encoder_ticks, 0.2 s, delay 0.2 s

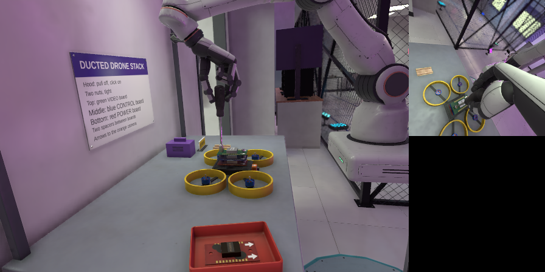R joints -15 31 70 -75 151 96, 569 71 1139, 1 1 -100, -82 -57 -1, 28, tips 21 42 176, 34 90 178, 8 93 178, -14 60 80, -31 59 72. Torso joints 562. Base. Camera 384 887 1215, 28 -93 -25, -96 -27 -8
1878,2396,2840,1192,3768,3136,28,21,42,176,34,90,178,8,93,178,-14,60,80,-31,59,72,562,0,0,2048

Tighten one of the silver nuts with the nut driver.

1826,2317,2957,1232,3542,3071,43,21,32,176,34,100,178,8,102,178,-14,59,86,-31,59,76,562,0,0,2048
